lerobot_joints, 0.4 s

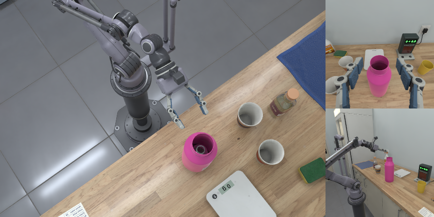R joints -15 -46 64 -37 30 -139, 347 17 1289, 91 -7 -41, -8 -100 0, 70. Camera 525 -207 2341, -23 16 -96, 59 80 -1
{"j1.pos": -14.6, "j2.pos": -45.6, "j3.pos": 63.9, "j4.pos": -36.7, "j5.pos": 30.4, "j6.pos": -139.5, "grip.pos": 66}

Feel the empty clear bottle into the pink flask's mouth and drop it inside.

{"j1.pos": -14.8, "j2.pos": -45.8, "j3.pos": 63.3, "j4.pos": -37.0, "j5.pos": 30.4, "j6.pos": -139.1, "grip.pos": 66}
